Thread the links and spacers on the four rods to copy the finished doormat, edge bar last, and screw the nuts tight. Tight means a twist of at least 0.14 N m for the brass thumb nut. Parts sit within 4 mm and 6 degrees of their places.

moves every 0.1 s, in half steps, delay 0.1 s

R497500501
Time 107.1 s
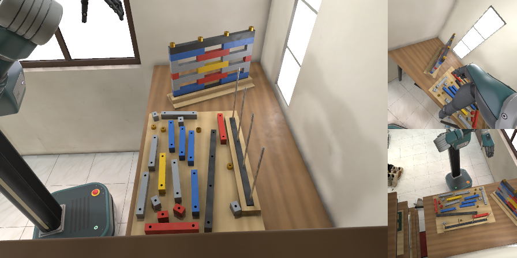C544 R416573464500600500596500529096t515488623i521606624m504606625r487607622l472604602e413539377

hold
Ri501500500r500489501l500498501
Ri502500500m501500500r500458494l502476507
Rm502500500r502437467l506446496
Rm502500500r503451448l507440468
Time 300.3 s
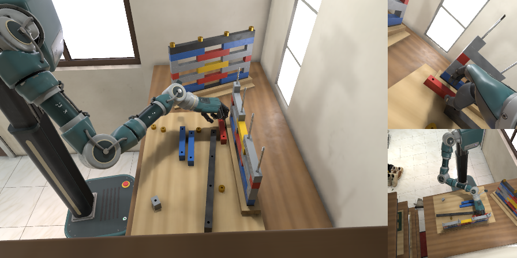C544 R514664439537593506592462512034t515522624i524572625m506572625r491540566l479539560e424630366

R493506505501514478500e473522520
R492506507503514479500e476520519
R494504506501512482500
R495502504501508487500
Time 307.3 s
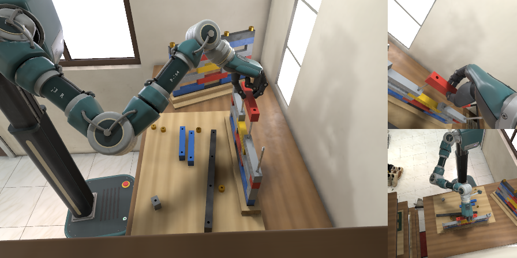C544 R533607401518598489598482506018t515532624i524564625m506564625r489543556l478542551e445600352

hold
hold
hold
R496496503
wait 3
R496514503
R496532503
R496556503
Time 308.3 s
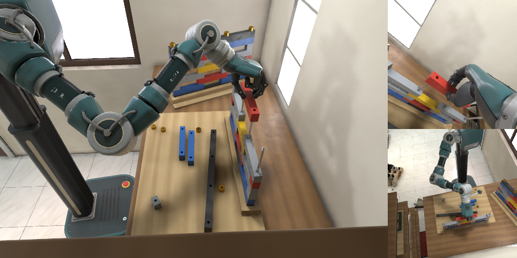C544 R533609402519598489598482506018t515532624i524564625m506564625r489543556l478542551e444601352

R497568501e482522492
R497568501
R497556501
R496540503
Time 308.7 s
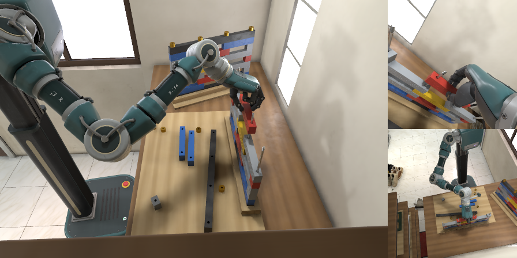C544 R533622402518598489598482506018t515532624i524564625m506564625r489543556l478542551e441606351

R496526503t501511497i499494498m500494498
R496514503t500504499i500498499m500498499
R497506501t500499500i500501500m500501500
Rt500499500i500502500m500502500
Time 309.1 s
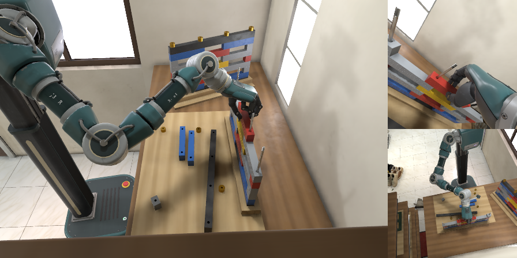C544 R533628402519598489598482506019t515531624i524564625m506565625r489543556l478542551e440607351

Rt500499500i500502500m500502500
Rt500498500i500502500m500502500
Rt500495500i500504500m500504500r500499501l500499501
Rt500495500r500500503l501498504
Rt500496500i500503500r500499504l501499503
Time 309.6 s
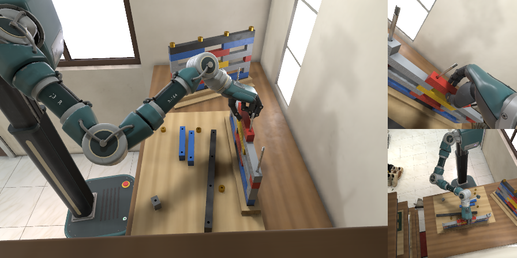C544 R533628402518598489598482506027t515526624i524569625m506569625r490542557l478541552e440607351

R498496504502500501500r501497504l501499505
R499486502503502506500r501498504
R501474503507502513500r500499504l500500503
R500460504513502521500r500500502l500500502
